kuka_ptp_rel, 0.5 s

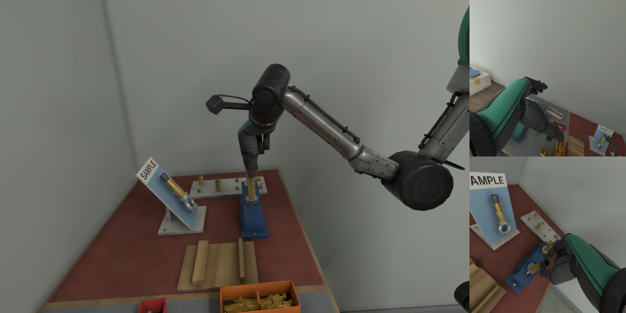R joints 27 0 6 108 -41 -112 52, 469 -359 152, 1 -1 -100, 18 -98 1, 9, tips 17 30 124, 16 63 126, 6 44 70, -10 42 62, -21 41 55. L joints 100 52 -38 131 71 -102 117, 393 118 569, 49 -63 -60, -82 -56 -8, 96, tips 15 12 123, 21 -106 124, 4 -106 125, -13 -107 122, -28 -104 102. Torso joints 308. Base. Camera 532 255 398, -4 -94 -33, -100 7 -7

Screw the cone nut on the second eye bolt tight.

R: PTP_REL {A1 -0.06, A2 -0.01, A3 0.02, A4 0.01, A5 0.01, A6 0.05, A7 0.02}
R: GRIP(0.2)
R: SET_thumb({thumb_x -14.7, thumb_y 8.0, thumb_z -0.8})
R: SET_index({index_x 12.9, index_y -8.3, index_z -0.9})
